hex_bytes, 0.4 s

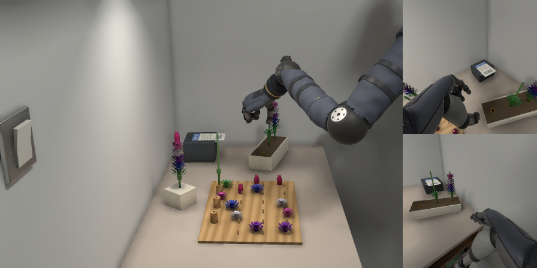R 441 548 1706, -45 86 -22, -49 -3 87, 96, tips 15 -12 123, 21 106 124, 4 106 125, -13 107 122, -28 104 102. L 157 467 1589, 11 91 41, 96 0 -27, 30, tips 15 -16 124, 15 -78 126, 6 -44 75, -10 -40 66, -22 -40 59. Camera 652, -1 30 95, 100 5 0

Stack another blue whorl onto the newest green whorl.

80080080080080080000080080080080080080080080080080080080080080080034E7917739267EF581AEF800800800800800800800800800800800800800800800
